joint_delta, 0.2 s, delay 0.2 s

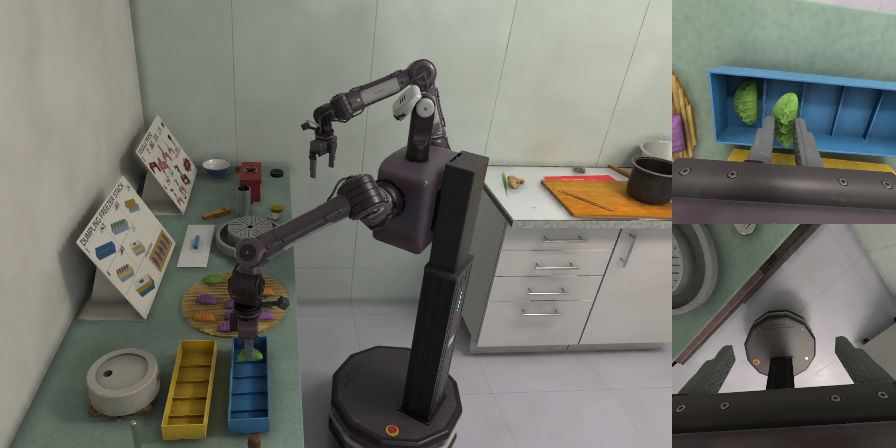R joints 162 7 -143 108 -31 58 -173, 439 -62 244, 0 0 -100, 0 -100 0, 110. L joints 29 131 -71 93 -53 33 110, 155 688 82, 0 0 -100, -64 77 0, 19. Torso joints 647. Base. Camera -536 1470 1055, 44 -75 -50, -84 -54 6

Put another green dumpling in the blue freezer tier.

R500499501499500500501500 L504485488501512485497499 B500500500
